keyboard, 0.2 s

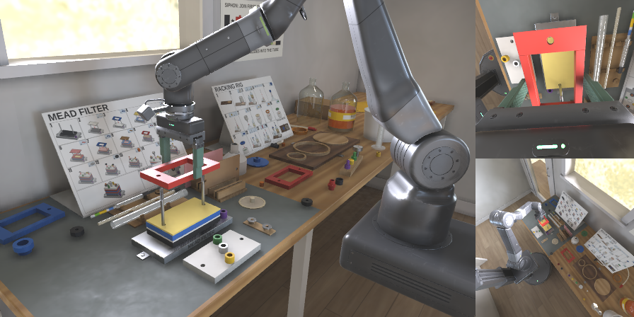R -123 331 797, 0 100 -1, -78 1 63, 95. Base. Camera 522, 1 36 93, 100 -3 0

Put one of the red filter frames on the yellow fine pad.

> d1 f12 w10 x13
